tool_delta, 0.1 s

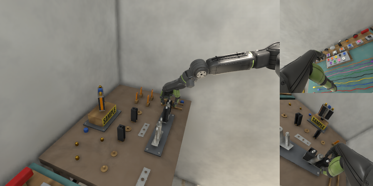R 157 453 651, 2 100 -1, -92 2 38, 22, tips 15 21 125, 15 72 126, 6 43 73, -10 40 63, -22 39 57. L -135 165 -165, 0 100 0, 99 0 -14, 96, tips 15 12 123, 21 -106 124, 4 -106 125, -13 -107 122, -28 -104 102. Base. Camera 547, 2 52 85, 100 -3 0

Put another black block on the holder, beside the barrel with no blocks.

R500500498t500500500i500500500m500500501r500500502l500500501 L500500500 B500500500
